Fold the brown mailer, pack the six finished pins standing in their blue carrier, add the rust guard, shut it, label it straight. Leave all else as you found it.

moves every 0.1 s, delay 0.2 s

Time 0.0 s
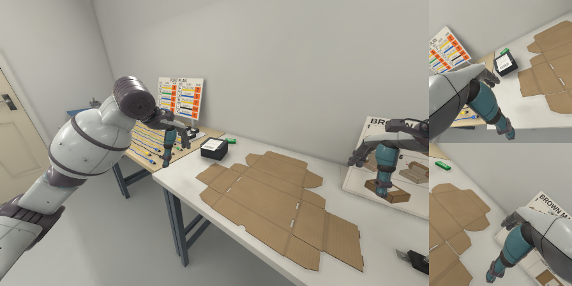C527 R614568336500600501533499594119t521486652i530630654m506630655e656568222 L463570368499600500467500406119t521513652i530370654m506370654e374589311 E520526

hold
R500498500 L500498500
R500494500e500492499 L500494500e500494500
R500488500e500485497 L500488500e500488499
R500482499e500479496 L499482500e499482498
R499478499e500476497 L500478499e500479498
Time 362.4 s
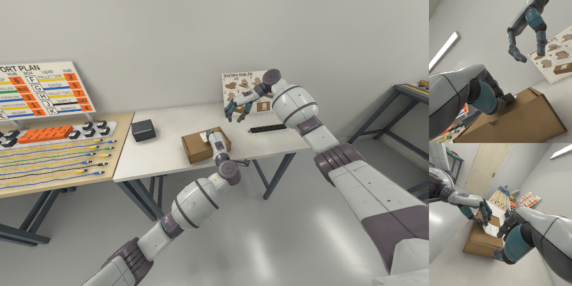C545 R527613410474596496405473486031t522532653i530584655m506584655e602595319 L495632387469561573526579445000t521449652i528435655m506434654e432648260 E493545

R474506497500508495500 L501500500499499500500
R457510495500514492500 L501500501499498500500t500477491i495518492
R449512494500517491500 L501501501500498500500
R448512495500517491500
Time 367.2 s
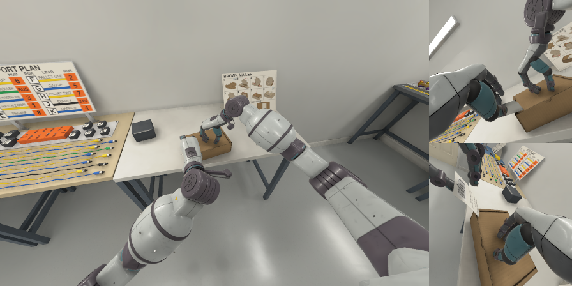C545 R494634389499600501405499532031t521533653i530583654m506584654e601608311 L472616354474576560530565430026t521466653i530419655m505419654e414650243 E493545

Ri500503501
Rm501500500 Lt500501501
R501501500 Li500504500m500503500
R501491500 L500501500t500501500i500505500m500505500
R504480502500499500500 L501502499i500505500
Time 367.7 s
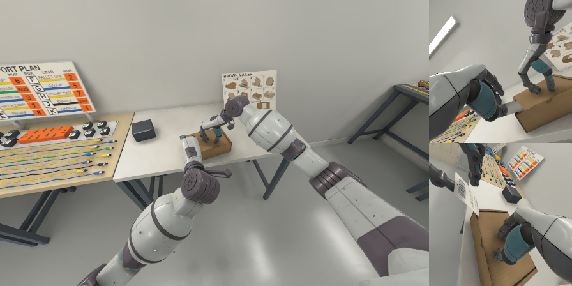C545 R494634389499600501405499532030t521532653i530583654m506584654e601608311 L471616354474576560530565430027t521467653i530419655m505420654e414651243 E493545

R510471506500498501500i500499500m499500500 L501502497i500505500m500505500
R520474511500495503500 L501502497i500505500m500505500
R529481517500490505500 L501502497i500506500m500505500
R535486522500486507500 L502503498i500506500m500505500
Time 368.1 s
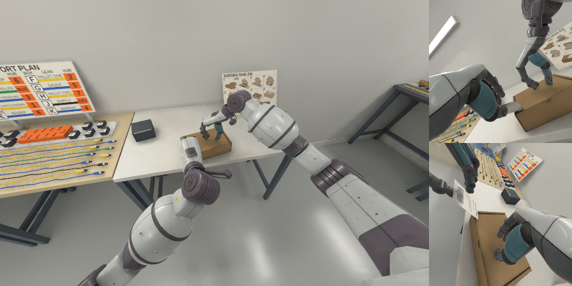C545 R497625390498600501405498530032t521532653i530585655m506584654e603604312 L472616353474576560531565430021t521467653i530426655m506426654e414651242 E493545

R537487524500484509500 L502503499i500506500m500505500
R536488524500484509500 L501503499i500505500m500505500
R536489523500485509500 L500503498t500497500i500502499m501500500
R536488523500485508500 L500502498t501494499i500502498m500500499
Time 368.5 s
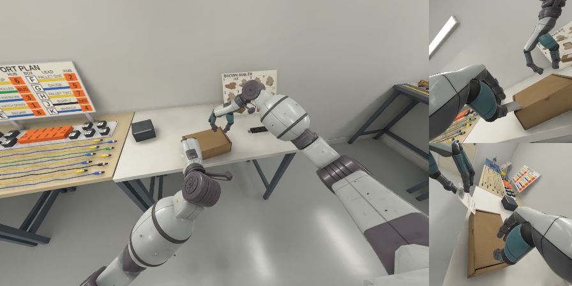C545 R511619399487599500401487510032t521532653i530584655m506584654e606600313 L472617352474576560530565430014t521467653i530433655m506432655e414651241 E493545

R536488523501484508500 Lt501491498i499503498m500500499
R528491519501488506500 Lt501492498i499503499m500501499
R514496510500494503500 Lt500494499i500504499m500502499
L500496499503500502500t500496500
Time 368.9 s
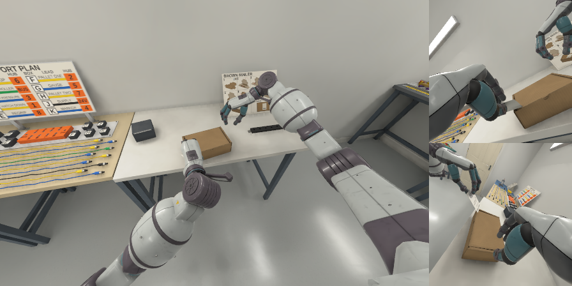C545 R525613408475597498404474488032t521532653i530584655m506584654e603595318 L472618351474576560530565430004t522460652i529437653m506433654e414651240 E493545

L501486498510499504500t500499500m500502500
L505482505514499506500i500501500e494497505
R500500500500500499500 L512487519516500506500t500499500i500502500m500502500e498496513
Re503497501 L518494533515500506500t500497500e505495521
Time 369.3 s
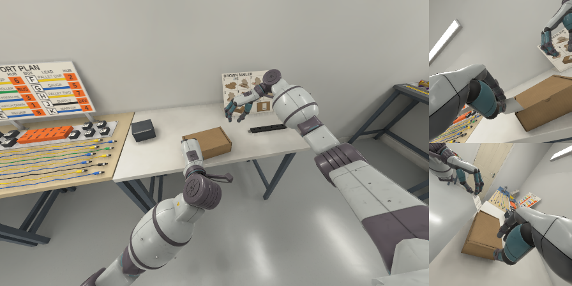C545 R527613410473596496405473486032t521532653i530584655m506584654e603595319 L473614351471570566528572436000t522457652i530439653m506435653e413651241 E493545

L522501542514499505500e513496525
R501501500 L525503547514499505500t500496499i500502499e517494529
L526505547513500505500t500495499i499505499m500503500e518493530
L524506544511501505500e518493529
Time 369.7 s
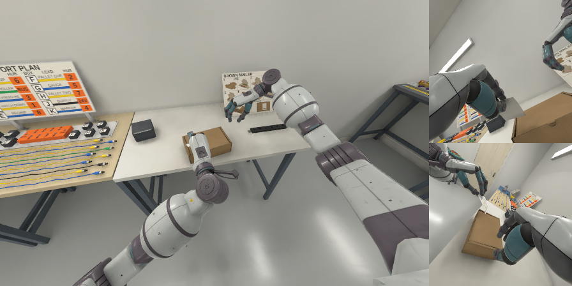C545 R527613410474597497405474486032t521532653i530584655m506584654e603593319 L480611366465552578523585453000t522456652i530439653m506436653e418649251 E493545

L522509540509501504500t500494499e518493526
L520513534506501502500t501492498i500505498m500503499e518494521
L517515528e517495517
L512513519i500505498
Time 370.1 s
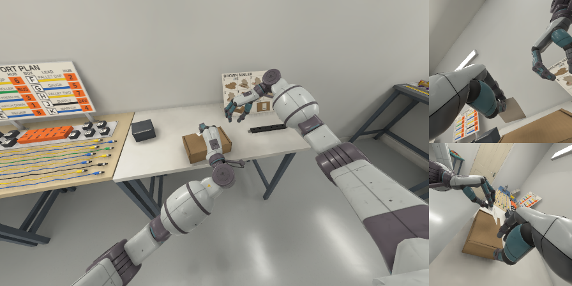C545 R527613409474597496405474486032t521532653i530584655m506584654e603594319 L489613384462538584517593466000t522457653i529440654m506437654e426646262 E493545

L506507509
hold
L499501499500500500500
hold
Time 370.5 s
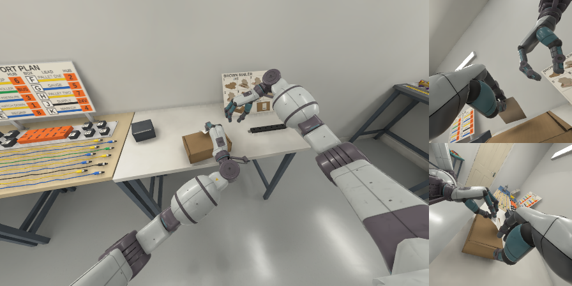C545 R527613409474596496405474486032t521532653i530584655m506584654e603594319 L493617390462537585516593467000t522457652i530441654m505438654e429645265 E493545

hold
L501500501
hold
R500501501
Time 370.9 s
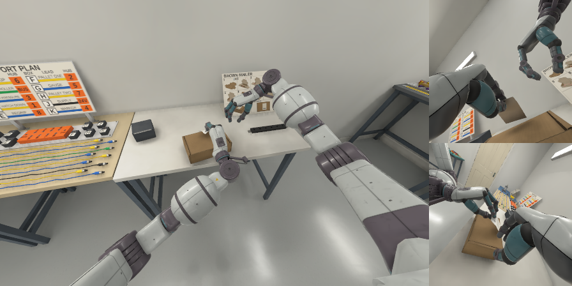C545 R527613409474596496405474486032t521532653i530584655m506584654e603594319 L493617390462537585516593467000t522457652i530441654m505438654e429645265 E493545

hold
hold
hold
R501500500 L499503499501503497500
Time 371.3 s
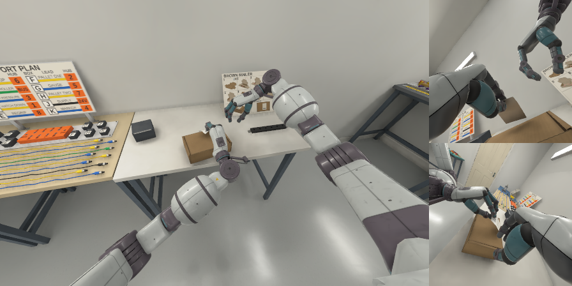C545 R527613410474596496405474486032t521532653i530584655m506584654e603594319 L493617390462537585516593467000t522457652i530441654m505438654e429645265 E493545

L499507499503506495500
L498513500502505496500
L499516501500502497500
L501519499497500498500
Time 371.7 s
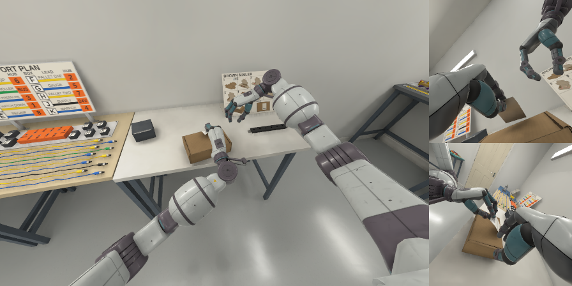C545 R527613410474596496405474486032t521532653i530584655m506584654e603594319 L493619390468536588519593468000t522457652i530441654m505438654e427646264 E493545

L503519497495500498500e502503495
L503516495491500497500
L502513495488500495500
L501511496486500493500
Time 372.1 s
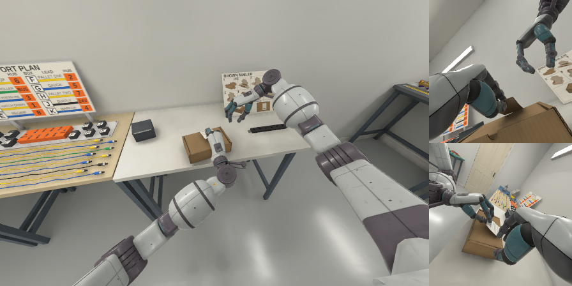C545 R527613410474596496405474486032t521532653i530584655m506584654e603594319 L494628389470543585522590462000t522457652i530441654m505438654e427647261 E493545

L500509498486500494500
L501505499490500496500
hold
hold
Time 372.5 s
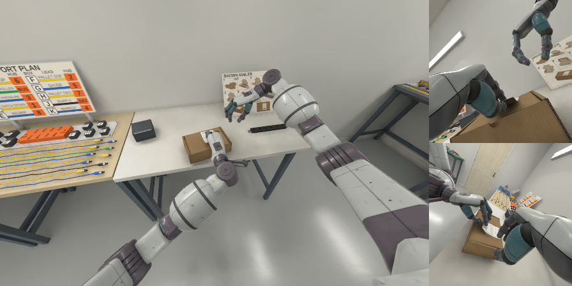C545 R527613410474596496405474486032t521532653i530584655m506584654e603594319 L494632388474560576529580447000t522457653i530441654m505438654e431649259 E493545

hold
hold
hold
R481504497499507496500 L501500498
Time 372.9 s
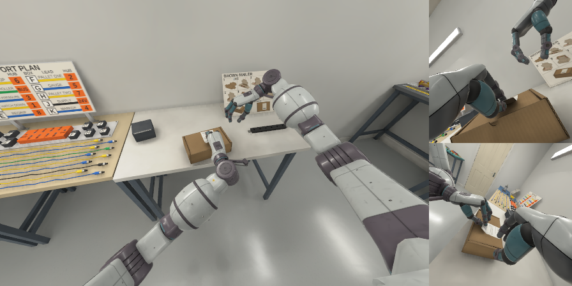C545 R527613410474596496405474486032t521532653i530584655m506584654e603594319 L494632388474560575529579446000t522457653i530441654m505438654e432649259 E493545

R461509494499514492500 L501500497500499500500
R450513492500517491500 L501500496500498500500
R450511492500517491500 L501499497500497500500
R451511493500518491500 L501500498
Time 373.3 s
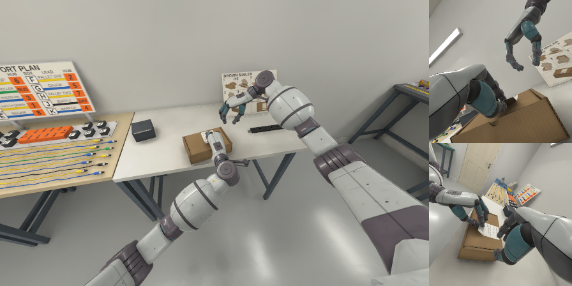C545 R515616408482598498402482501032t521532653i530584655m506584654e601597318 L495632387473560575530579447000t522457653i530441654m505438654e433649258 E493545

R451512493500518491500 L501500499
R453514493500517492500
R458517494500515493500
R473523496501510495500e488506501
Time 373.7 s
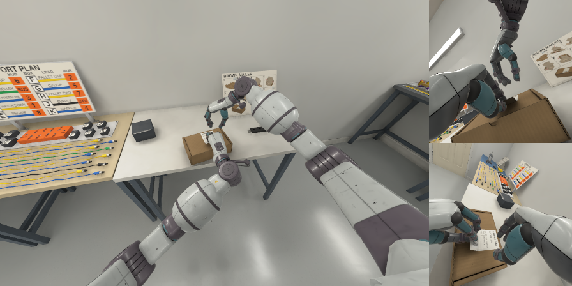C545 R496622405496600500403496525032t521532653i530584655m506584654e595599320 L495632386472560575531579447000t522457652i530441654m505438654e434649258 E493545

R488528498501504498500
R498528500
R500523500
R500513500
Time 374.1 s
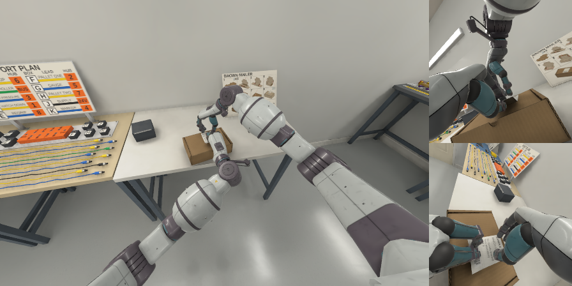C545 R490632404500600500406500534032t521532653i530584655m506584654e591602319 L495632387472560575531579447000t522457652i530441654m505438654e434649258 E493545

Rt500501500 Lt501493499i500504499m501501500
Lt500498500i500501500m500501500
Ri500501500 L501499501t500501500i500500499m500500499
L500497501i500500499m500500499
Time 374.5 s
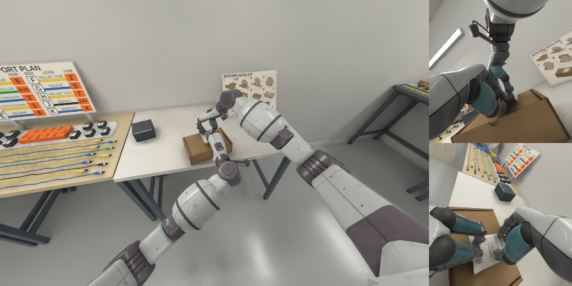C545 R489633405499600501406499534031t521531653i530583654m506584654e591603319 L495633387472560575531579447000t522457653i530440654m506437655e434649259 E493545

L500496501t500501499i500498500m500499500
L500496501i500493502m500498500
L501496500t500500499i500491502m500496500
Rt501502500i500502501 Lt500504499i500484500m500491500
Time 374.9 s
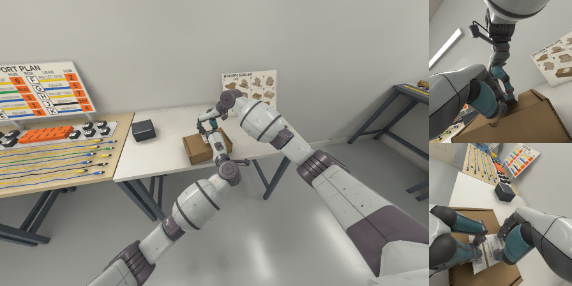C545 R489633405499600501406499534032t521531653i530583654m506584654e591603319 L495632387472560575531579447001t522461653i529443653m506437654e434649259 E493545

Lt500506500i500483501m500488501
Rm501500501 Lt500505500i501485501
Lt500504500i501493501
Lt500504500i500498500m500498500
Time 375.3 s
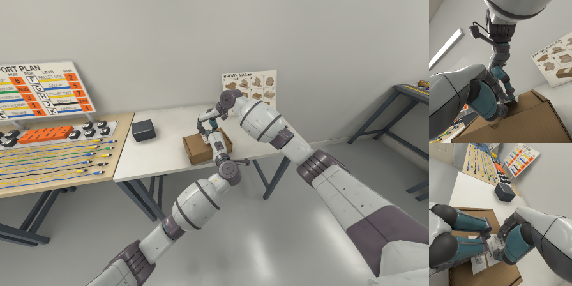C545 R489633405499600501406499533031t521532653i530583654m506584654e591603319 L495631387472560575531579447020t522466653i530425655m506425654e434649259 E493545

Rt501503500m500501501
Ri500503501
L501499499
L502499498t499503500
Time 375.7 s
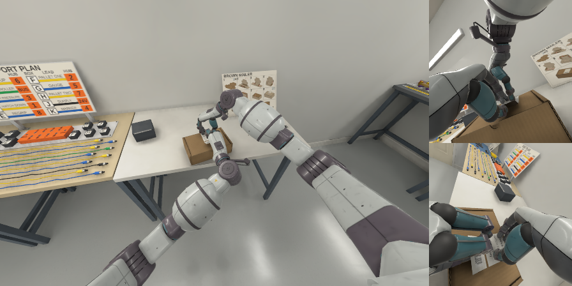C545 R489633405499600501406499533031t521532654i530583655m506583655e591603319 L495631387472560575531579448023t522467653i530424655m505423655e434649259 E493545

L502499497t499502500
Rm499501500 L503499496e498500501
Rt500503499 L503498496e498500501
R500501501500500500500 L500501501500500500500
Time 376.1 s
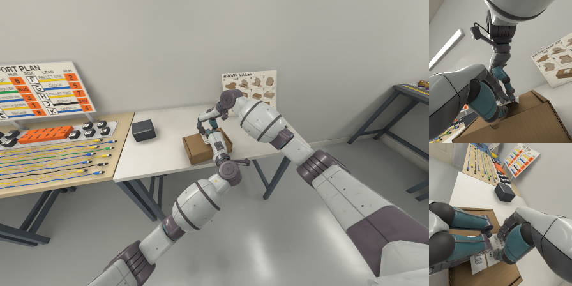C545 R489633405499600501406499533031t522532654i530583655m506583655e591603319 L495631386472560575531580448024t521468653i530423655m505423655e434649259 E493545

Lt500501501
Rt500499500 Lt500500501
hold
hold
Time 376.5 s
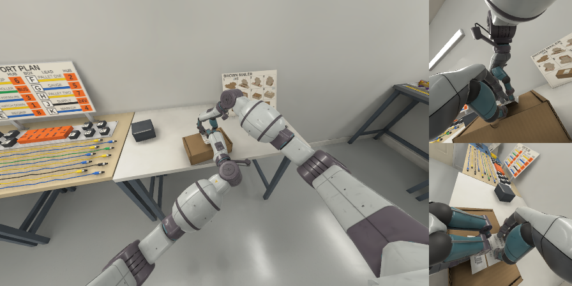C545 R489632404499600501406498533030t522534653i530585655m505584655e591603319 L495630386472560575530580448024t521468653i530423655m505423655e433649259 E493545

hold
Ri500501500 Lt501500500
Rm500499500
R500504500t500499500i499500499 Lt501500500
R500509500
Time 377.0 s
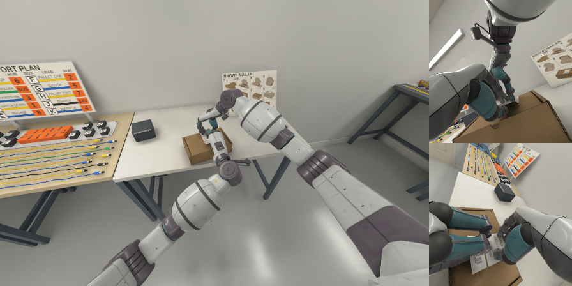C545 R489632404499600501406499533031t521533653i530585655m505584655e591603319 L495631386472560575531580448024t521467653i530423655m505423655e433649259 E493545

R500510500 L500501499
Rm501501500 L501501498t500499500
Ri500501500m501500500 L502501498t500498500
Rt500503500i501499500m500499500 L502500498
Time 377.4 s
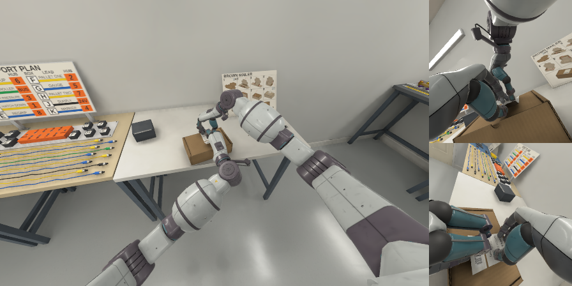C545 R489633405499600501406498533031t521532653i529584654m506583654e591603319 L495631386472560575531580448024t522467653i530423655m505423655e433649259 E493545

Rt501507499i501496500m500498500 L501500498t500497500
Rt501508498m500497499 L501500498
Rt501508498i500495499 L501501499t499497500
R501510500t500503500m500499500 Lt499497500
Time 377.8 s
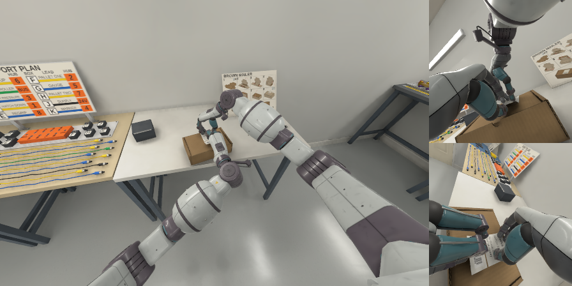C545 R489633405498600501406498533025t522537652i530583654m506581654e591603319 L496631384472560575531580448020t522464653i530423655m505423655e434650258 E493545

Rt499493502i500502501m500503501
Rt499491502
Rt499489502m500504501
Rt499490502i500503501
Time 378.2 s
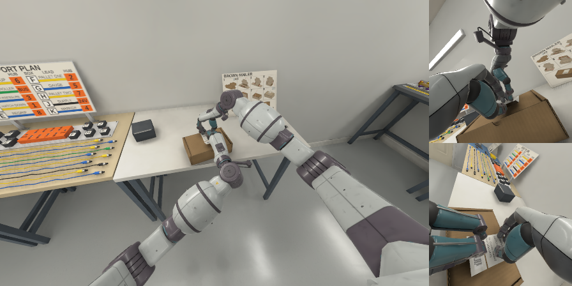C545 R489633405498600501406497533023t522539652i530582654m506582654e591604319 L496631384472560575531580448018t521461653i530423655m505423655e434650258 E493545

Rt499491502
Rt499491502i500503501m500502501
Rt499490502
hold
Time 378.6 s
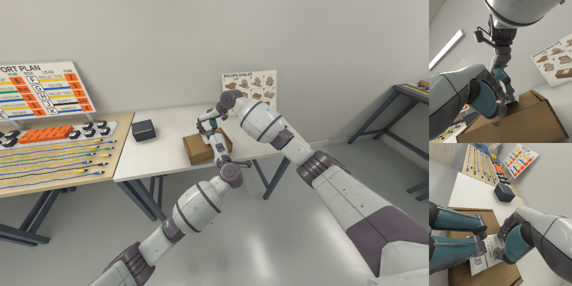C545 R489633405498600501406498533028t522535653i530583654m506584654e591603319 L496631384472560575531580448018t521461653i530423655m505423655e434650258 E493545

Rt499490502i500503502
hold
Rt499490501m499502501 L501501500t500502500i500498500m500498500
Rt499492501i501504501m499500500 L504500492t500503500i500496500m500496500
R502509500i501505501m500499500 L507498483t500501500i500498500m500499500
R502502500t499495500i501505500 L506496477499500500500t500504500i500496500m500497500
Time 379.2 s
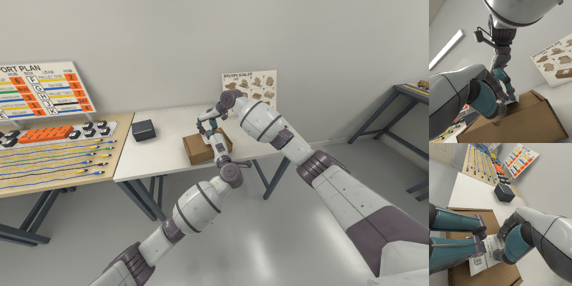C545 R489633405498600501406498533034t521529654i530582655m505585655e591603319 L497631383472560575531580448021t521463653i530422655m505421655e434650257 E493545

R502495498499500498500t499496500i500505500 L499494475498500500500t500507500i500494500m500494500
R504492491499497498500t499499500 L484488474496501500500t500510500i500491500m500490500e484502486
R506492485500495499500t500505500i500500499 L470483473493501500500t500510500i500490500m500489500e474500485
R506500483500495500500t501507499i500497499 L462480472492501500500t500511500i500489500m500489500e471499485
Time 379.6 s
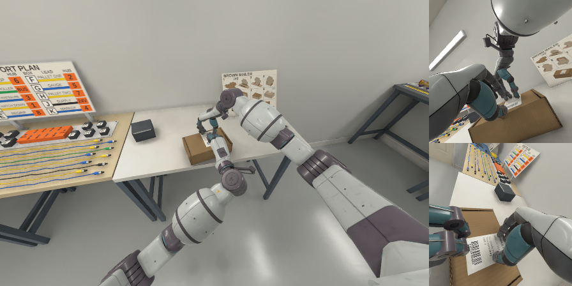C545 R490631403500600500405500532040t520525654i530587655m506584655e591602319 L496627372472562573530578445035t521470653i530415655m505414654e432652250 E493545

R505508486500496500500 L462480472492501499500t501510500i500489500m500490500e472499485
R503514493 L462481473492501500500i500493500e472497487
R502516498 L462480475492501500500t500504500e472496489
R500511501 L461481474491501500500e473495490
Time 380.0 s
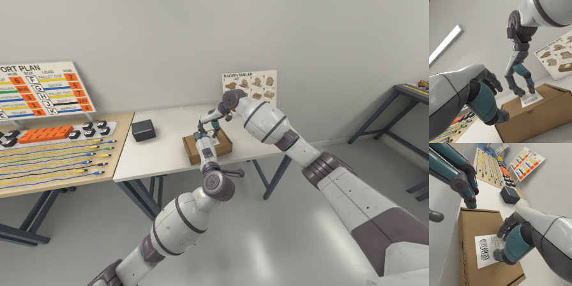C545 R492633398500600501404500527032t521532653i530584654m506584655e595604317 L481619360475570567530571436060t521482653i530402655m505402655e420652245 E493545

R501507500 L465483476492501500500e477495491
R501498500m500501500 L479490486495500500500e487497495
R501490499499499499500i500500501
R503488494499492499500 L500500501
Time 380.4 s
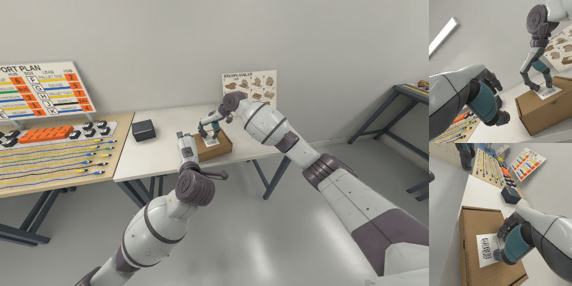C545 R492633398500600501404500527032t521532653i530584654m506583654e596604317 L468613351476576560529564429062t521483653i530401655m505401655e410650241 E493545

R506492488500485500500
R507498484500481500500
R506500484499481500500
R505504488499484500500
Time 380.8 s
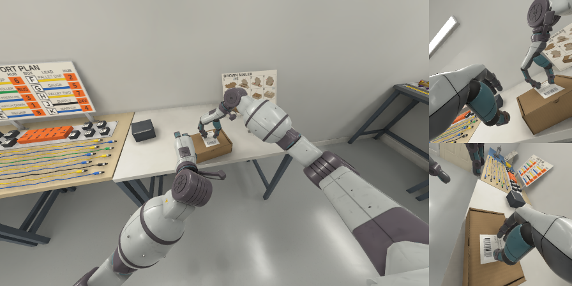C545 R494629393500600501400500510032t521532653i530584655m506584654e597602317 L467613350476577559529564429062t521483653i530401655m505401655e410650241 E493545

R504510491499489500500
R502516495499494499500
R501517497
R500512499
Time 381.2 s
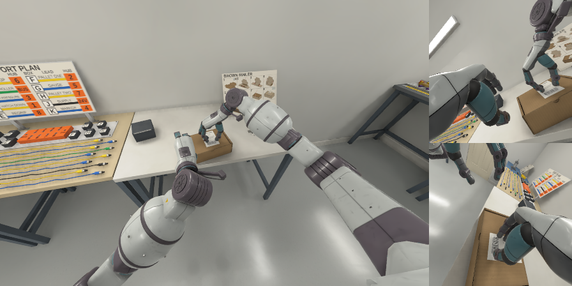C545 R496632390500600501400500493032t521532653i530584655m506584654e597602317 L468613350476577559529564429062t521483653i530401655m505401655e410650241 E493545

Ri500501500
hold
R501509500
Ri500502500
